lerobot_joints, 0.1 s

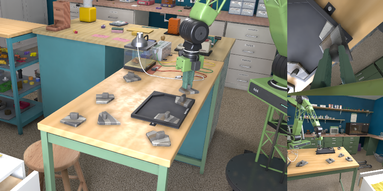R joints -5 28 124 1 29 81, 681 57 73, -1 0 -100, -97 -23 0, 16. Torso joints 588. Base. Camera 1306 1069 554, -36 -84 -41, -93 37 6
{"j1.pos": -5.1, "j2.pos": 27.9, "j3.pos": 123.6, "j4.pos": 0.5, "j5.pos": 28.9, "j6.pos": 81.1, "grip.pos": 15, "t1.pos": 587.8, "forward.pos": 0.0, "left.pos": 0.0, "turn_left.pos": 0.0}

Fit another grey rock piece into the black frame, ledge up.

{"j1.pos": -7.0, "j2.pos": 29.0, "j3.pos": 120.8, "j4.pos": -0.2, "j5.pos": 30.1, "j6.pos": 102.6, "grip.pos": 8, "t1.pos": 587.8, "forward.pos": 0.1, "left.pos": 0.1, "turn_left.pos": 0.0}
